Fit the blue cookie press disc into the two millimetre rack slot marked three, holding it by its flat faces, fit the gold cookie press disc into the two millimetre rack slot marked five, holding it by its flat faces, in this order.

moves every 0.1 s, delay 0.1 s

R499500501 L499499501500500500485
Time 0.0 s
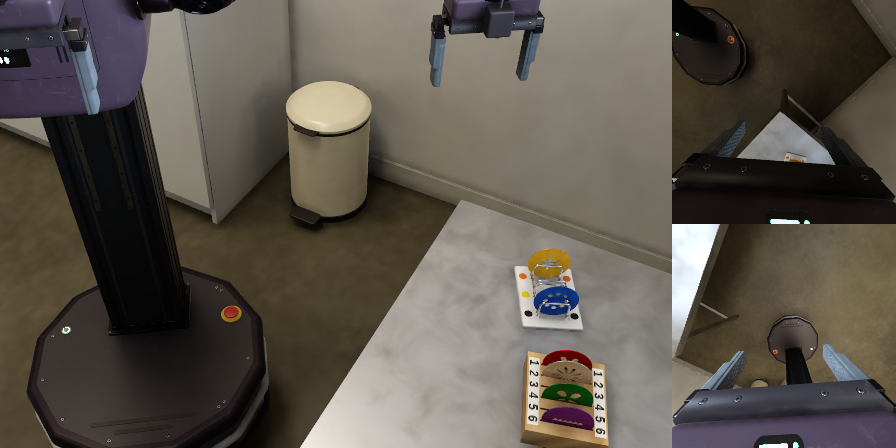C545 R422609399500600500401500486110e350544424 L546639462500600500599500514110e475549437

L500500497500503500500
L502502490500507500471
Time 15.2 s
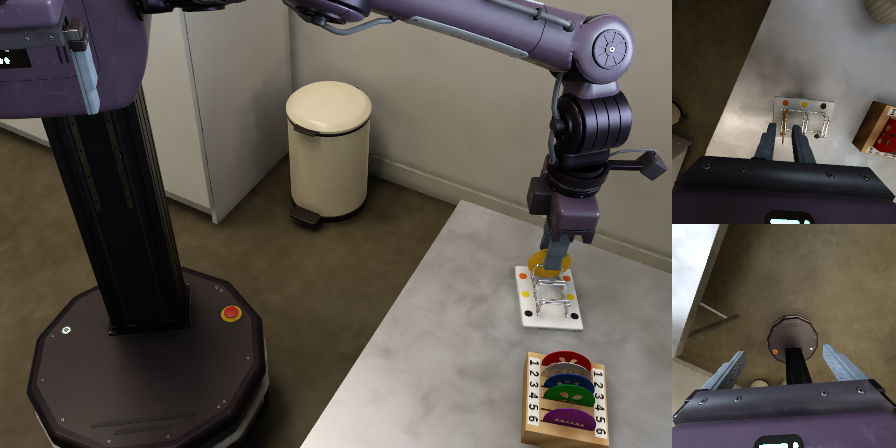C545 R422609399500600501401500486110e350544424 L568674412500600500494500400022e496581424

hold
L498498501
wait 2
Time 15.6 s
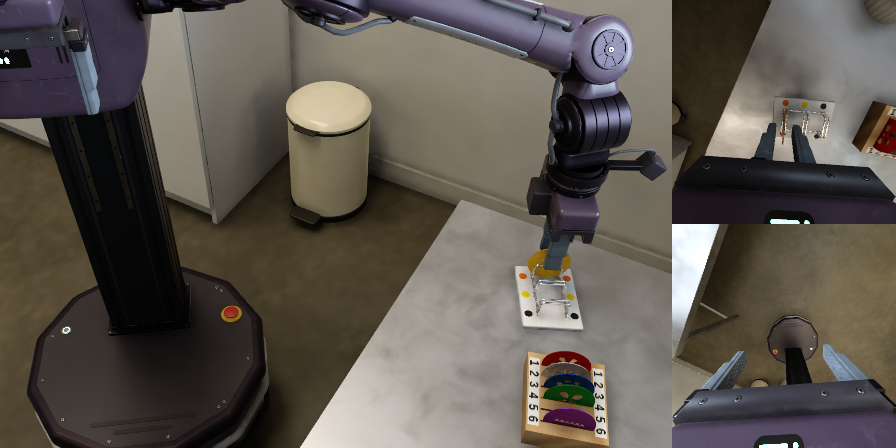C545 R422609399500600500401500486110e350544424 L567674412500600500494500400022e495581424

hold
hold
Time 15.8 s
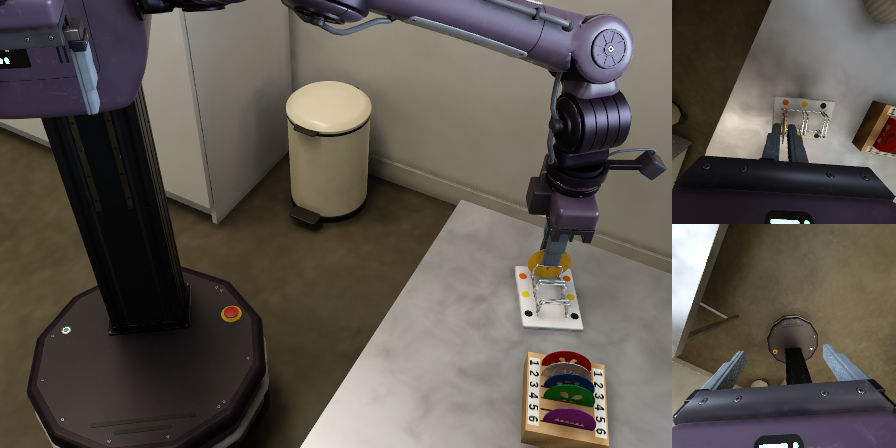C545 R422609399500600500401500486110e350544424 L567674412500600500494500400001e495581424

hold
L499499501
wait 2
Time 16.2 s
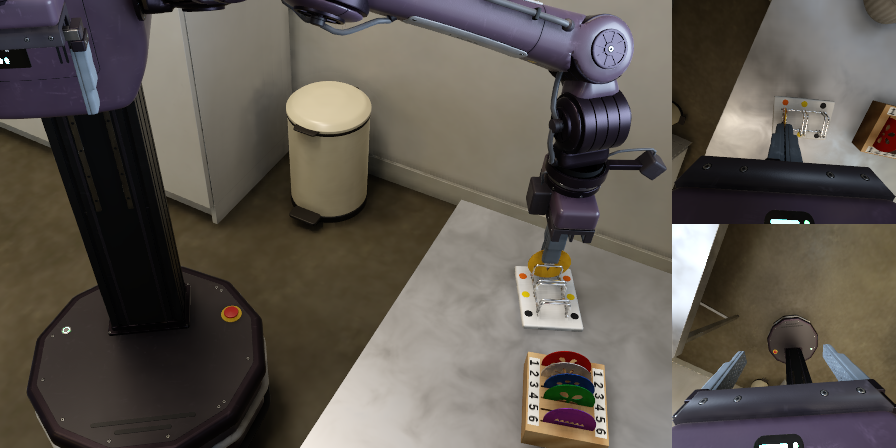C545 R422609399500600500401500486110e350544424 L567674412500600500494500400000e496581424

hold
hold
L499500500
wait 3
L499494501
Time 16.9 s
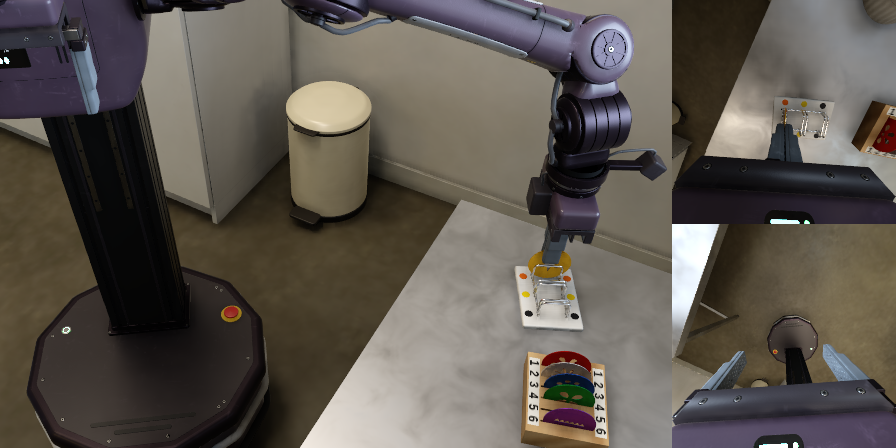C545 R422609399500600500401500486110e350544424 L567674412500600500494500400000e496581424

L499488501
L499478501
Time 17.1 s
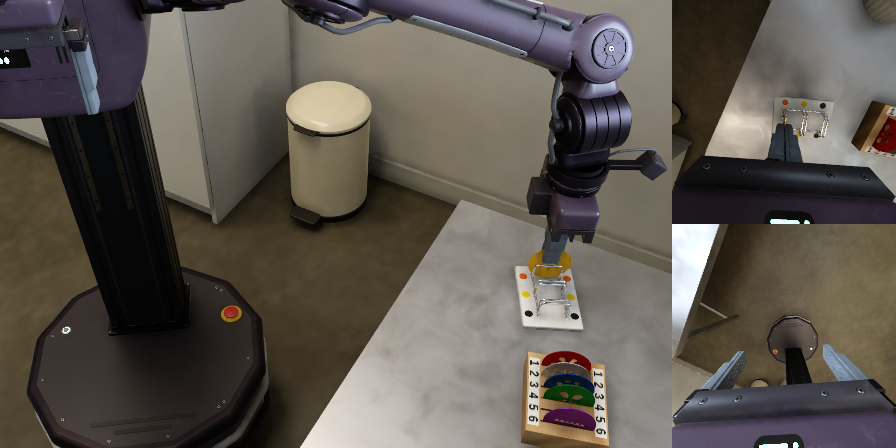C545 R422609399500600501401500486110e350544424 L568672412500600500494500400000e495580425

L498471500
L497470491500502497500
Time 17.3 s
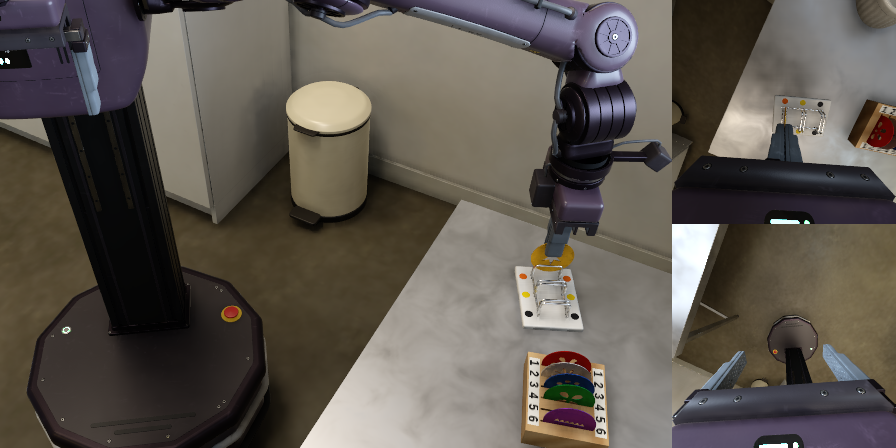C545 R422609399499600501401500486110e350544424 L568667412500600500494500400000e495577426

L496474480499503495500
L494482467499503493500
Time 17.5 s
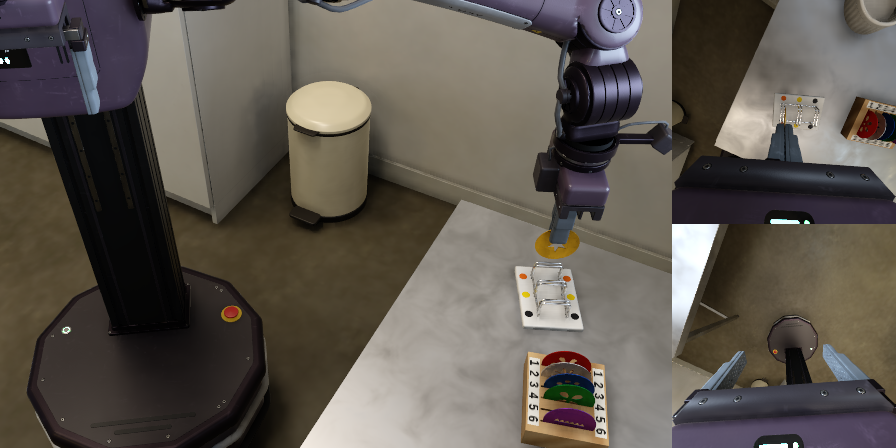C545 R422609400500600500401500486110e350544424 L567661409503600499492500400000e491574425

L493491459499503492500
L493498455499503492500
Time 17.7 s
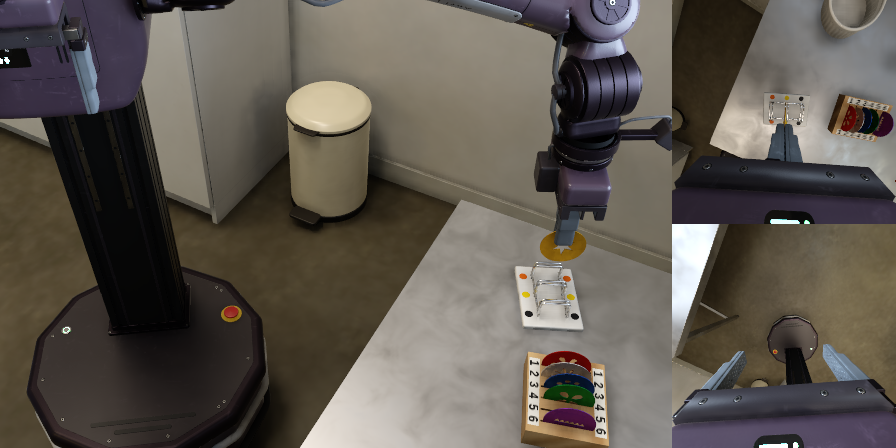C545 R422609399500600500401500486110e350544424 L566658401509600499490499401000e487574422

L493500455499503492500
L492501456499504492500
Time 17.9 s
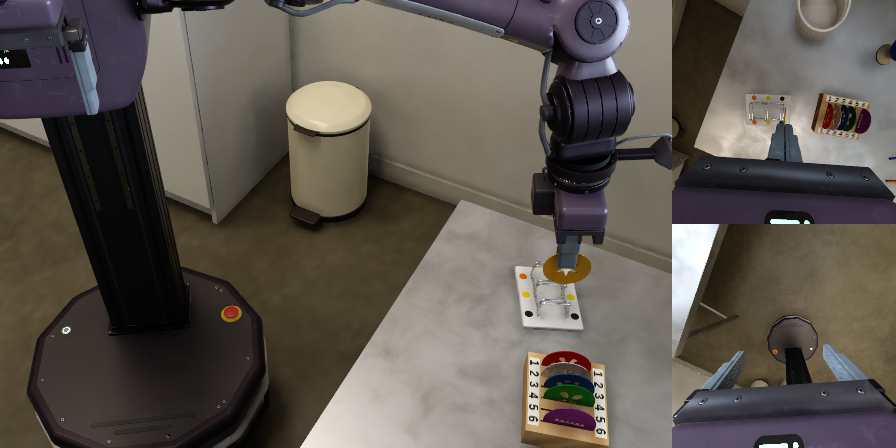C545 R422609399500600501401500486110e350544424 L565658390515599498488500401000e484576419

L492501456498504492500
L492501456498503492500
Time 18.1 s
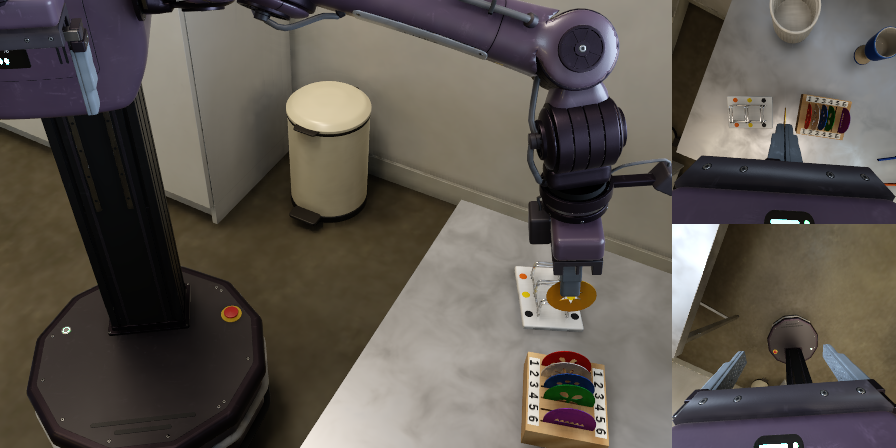C545 R422609399500600501401500486110e350544424 L564658380521598497484500401000e481578416

L493501457498503492500
L493501463499503493500
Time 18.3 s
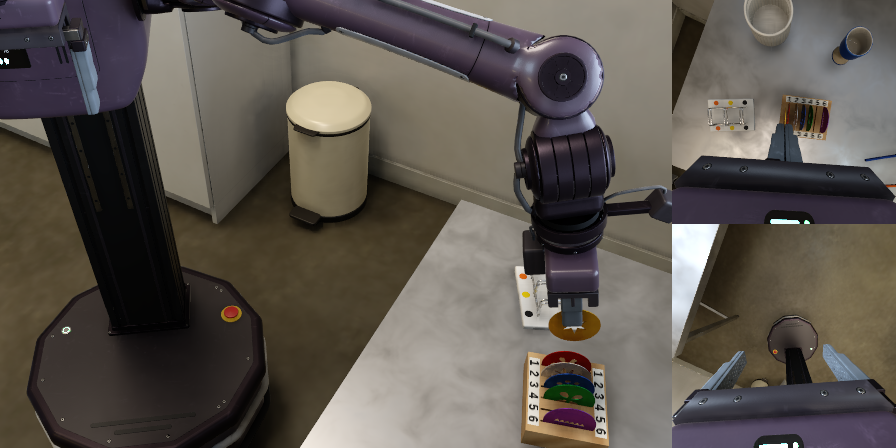C545 R422609399500600500401500486110e350544424 L562659370526596495482500402000e479581415

L494500471499503494500
L496499482499502496500
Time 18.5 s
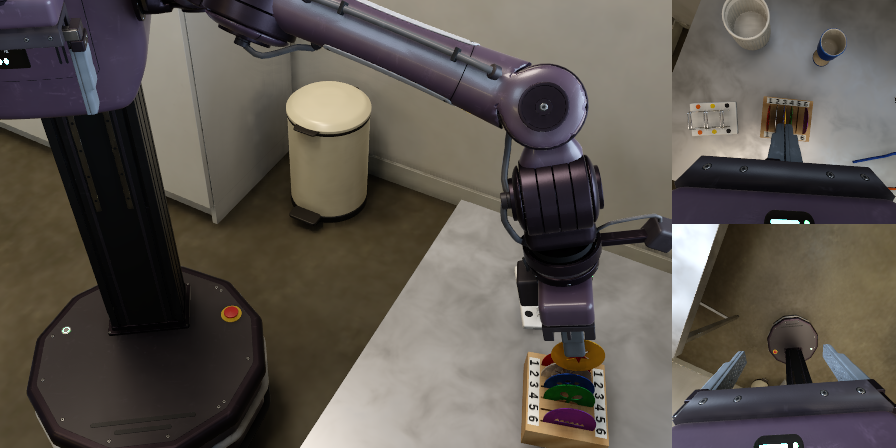C545 R422609399500600500401500486110e350544424 L561659362531595494480500402000e478583413

L498499492
L498499499499500499500
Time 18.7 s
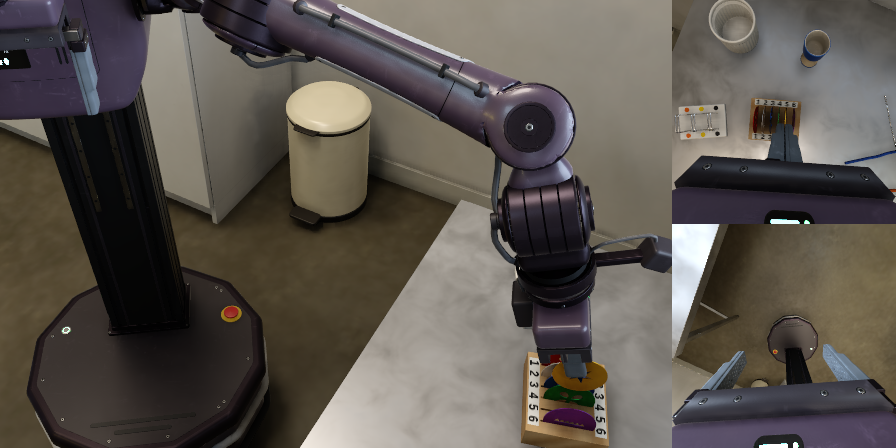C545 R422609399500600501401500486110e350543424 L561659358533594493479500402000e479584413

hold
hold
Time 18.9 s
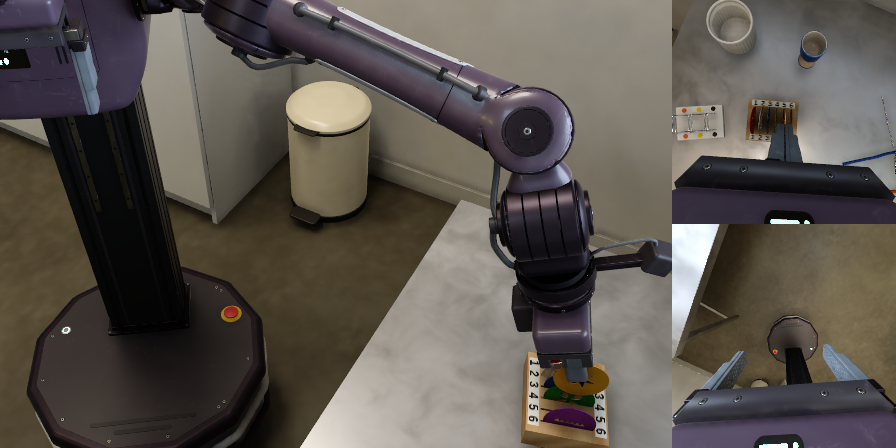C545 R422609399500600500401500486110e350543424 L561660358534594493479500402000e478584413

hold
hold
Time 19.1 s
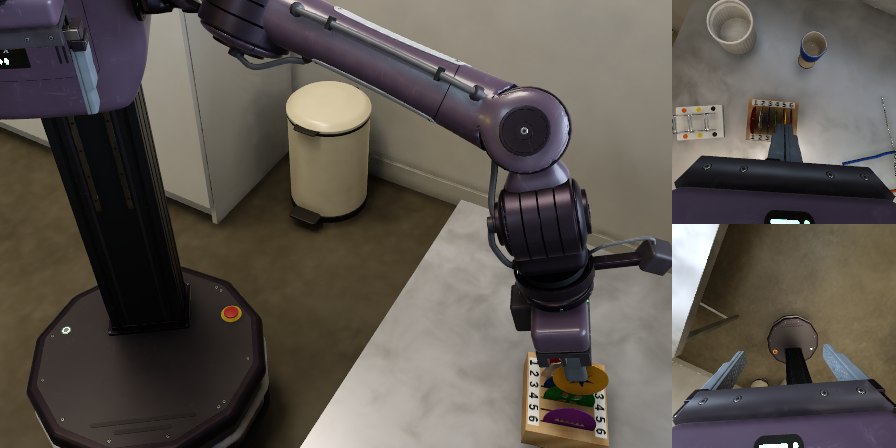C545 R422609399500600500401500486110e350543424 L561660358534594493479500402000e478584413

L499505501
L499512501
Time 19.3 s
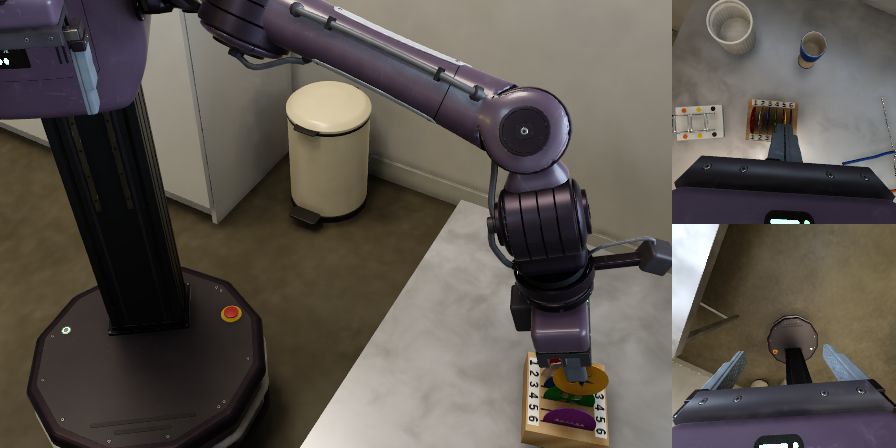C545 R422609399500600500401500486110e350543424 L561661358534594493479500402000e478584413

L499517501500499500500
L499517502
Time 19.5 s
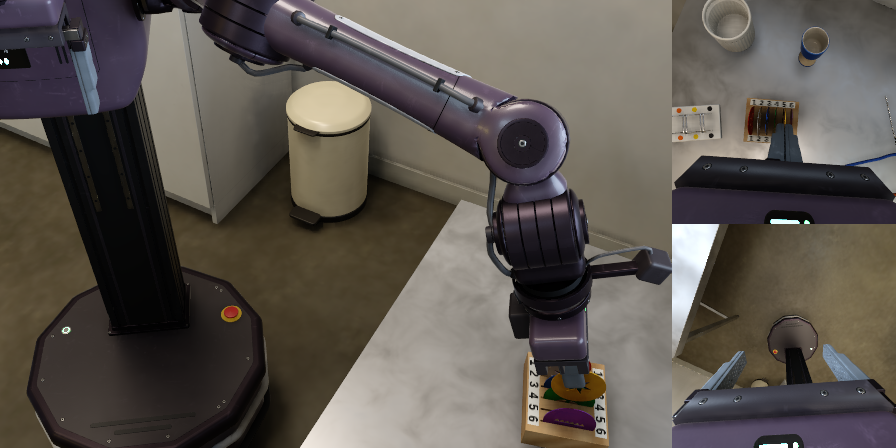C545 R422609399500600500401500486110e350543424 L561664358534594493479500402000e478587412

L499512502
L498506501
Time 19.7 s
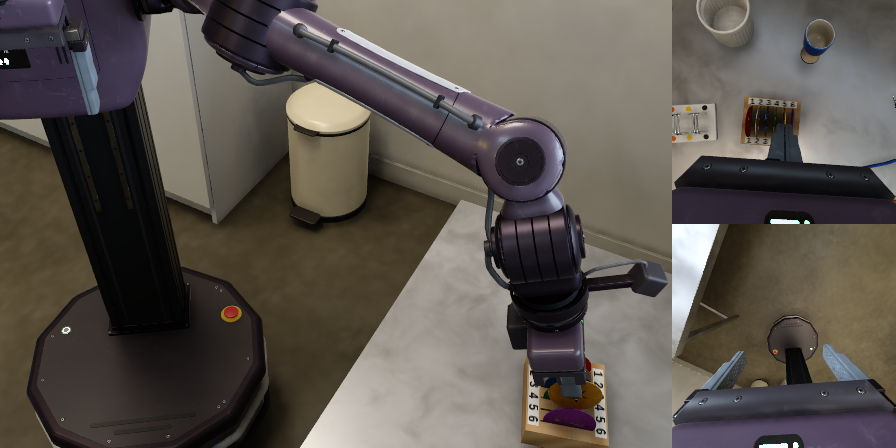C545 R422609399500600501401500486110e350544424 L561668358533594493480500402000e478588412

hold
L499499502
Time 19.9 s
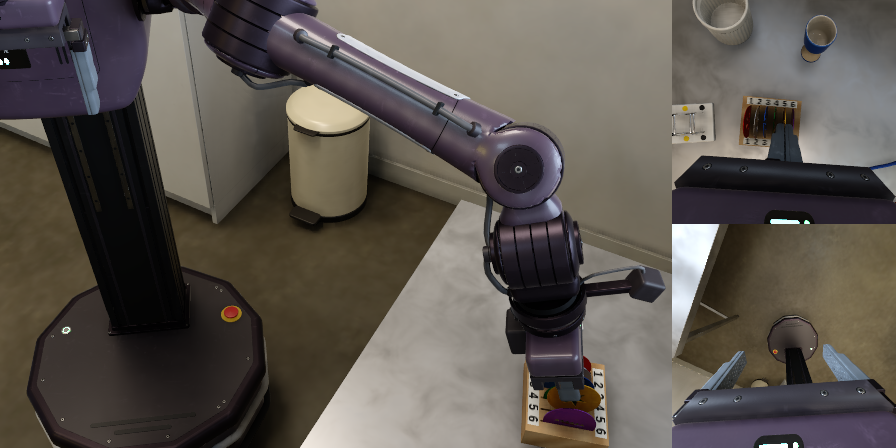C545 R422609399500600500401500486110e350543424 L561669358534594493480500402000e478589412

hold
hold
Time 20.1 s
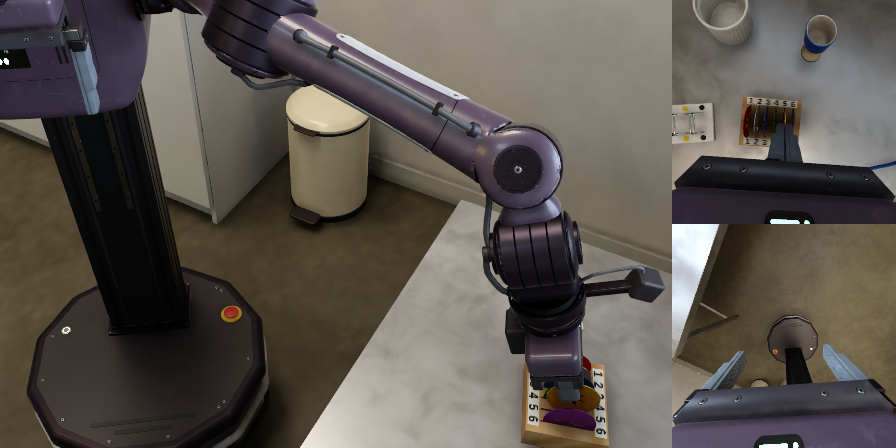C545 R422609399500600500401500486110e350543424 L561668358534594493480500402000e478589412

hold
L498499501
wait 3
L498499502
L498500502
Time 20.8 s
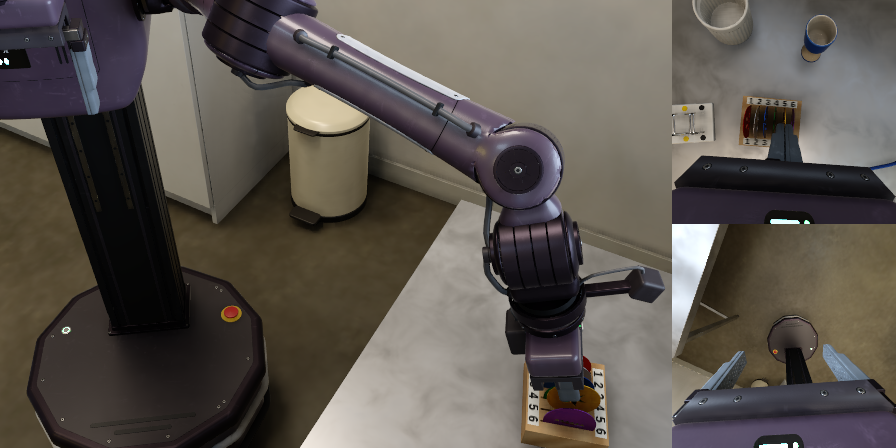C545 R422609399500600500401500486110e350543424 L561669358534594493480500402000e478589412

L498501502
L498502502
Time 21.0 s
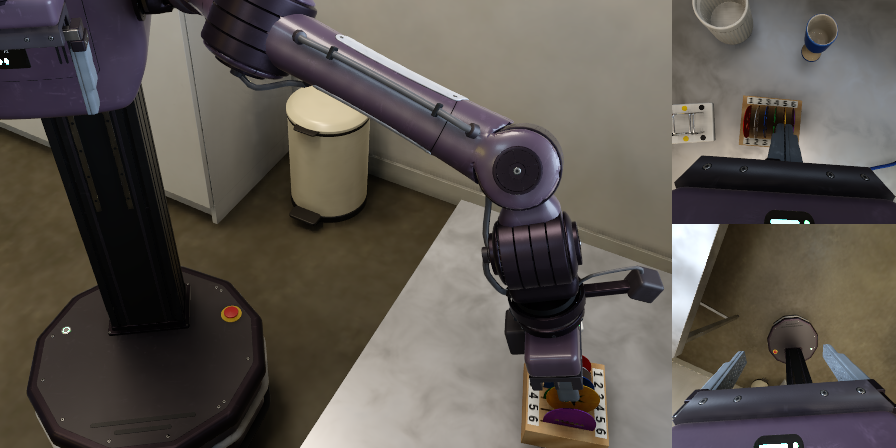C545 R422609399500600500401500486110e350543424 L561669358534594493480500402000e478589412

L498502501
L498503501
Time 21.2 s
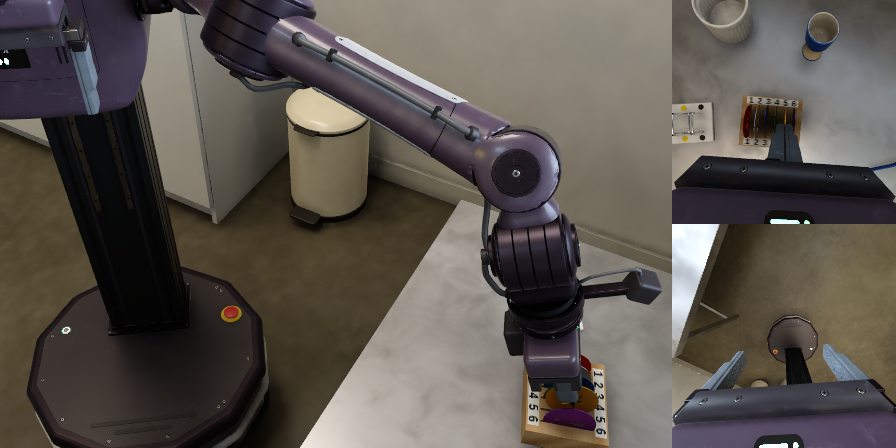C545 R422609399500600500401500486110e350543424 L561670358534594493480500402000e478589411

L498504501
L498505501
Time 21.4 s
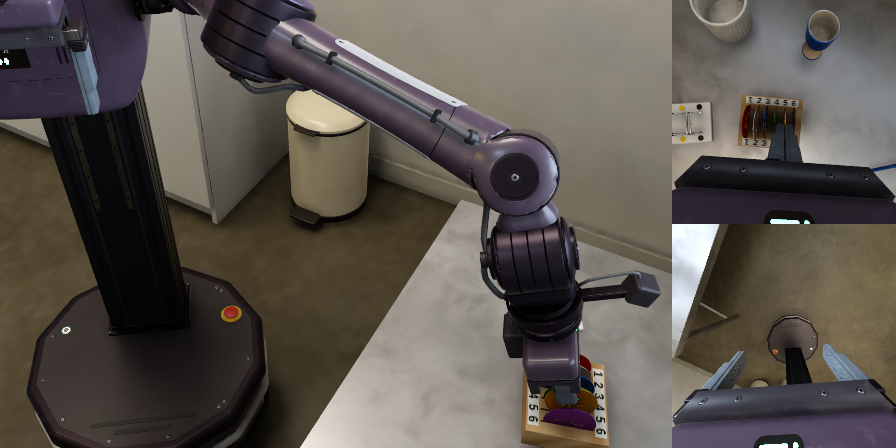C545 R422609399500600500401500486110e350543424 L561671358534594493480500402000e478590411

L499504501
L499504502
